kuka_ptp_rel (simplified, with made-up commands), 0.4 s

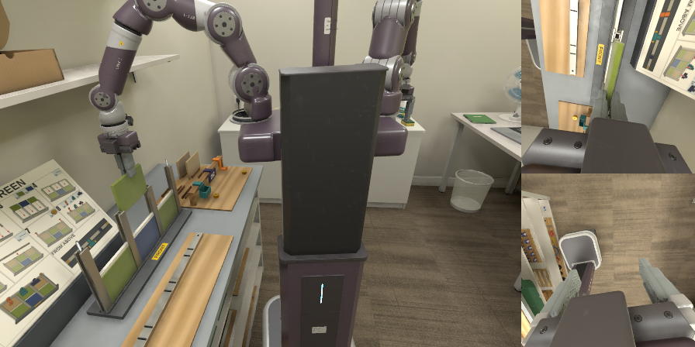R joints 35 17 18 125 0 19 -35, 296 -355 333, 0 0 -100, 0 -100 0, 94. L joints 104 22 34 92 0 32 66, -34 560 314, 0 0 -100, 17 99 0, 8. Torso joints 918. Base. Camera -781 145 683, 88 3 -47, 0 -100 -5

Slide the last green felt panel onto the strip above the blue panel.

R: PTP_REL {A1 0.06, A2 0.07, A3 0.00, A4 -0.06, A5 0.04, A6 0.00, A7 -0.10}
L: PTP_REL {A1 0.07, A2 9.10, A3 3.57, A4 -4.39, A5 0.26, A6 -8.39, A7 -0.32}
L: GRIP(7.1)
